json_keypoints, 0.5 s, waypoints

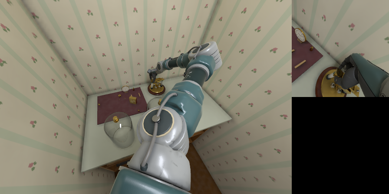R 227 -759 136, 1 1 -100, 71 -70 0, 15, tips 16 26 124, 15 68 125, 7 45 70, -10 41 64, -22 40 57. Base. Head -73 49. Camera 74 -82 698, 20 -63 -75, -95 -30 0
{"arm": {"points": [225.9, -759.8, 256.3, 214.0, -746.9, 136.3, 239.0, -771.4, 136.3], "thumb": [16.2, 26.5, 124.3], "index": [15.4, 68.3, 125.4], "middle": [6.6, 44.8, 70.1], "ring": [-10.0, 40.7, 63.5], "little": [-21.7, 40.2, 57.0]}, "base": [0.0, 0.0, 0.000], "head": [-1.266, 0.850]}

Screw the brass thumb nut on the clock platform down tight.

{"arm": {"points": [226.0, -759.4, 256.6, 219.5, -751.7, 136.6, 233.8, -765.7, 136.6], "thumb": [2.9, 38.7, 124.5], "index": [27.9, 56.5, 124.4], "middle": [6.5, 44.8, 69.2], "ring": [-10.1, 40.7, 62.7], "little": [-21.5, 40.2, 57.1]}}
